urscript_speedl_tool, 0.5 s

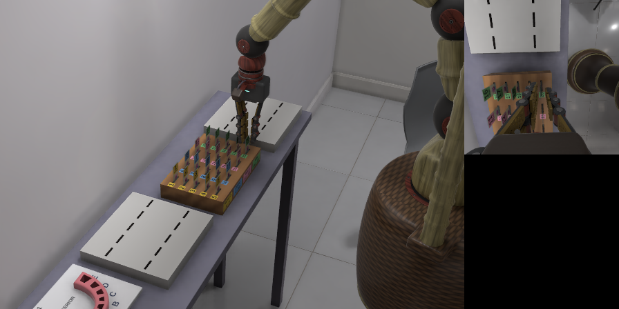R 73 984 1513, 1 100 0, 92 0 -39, 16. Base. Camera 1083, 2 57 82, 100 -3 0

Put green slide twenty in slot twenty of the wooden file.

speedl(in_tool([-0.033, 0.030, -0.125, 0.00, 0.00, 0.00]), a=5)
rq_move(224)
set_base([0.000, 0.000, 0.000])
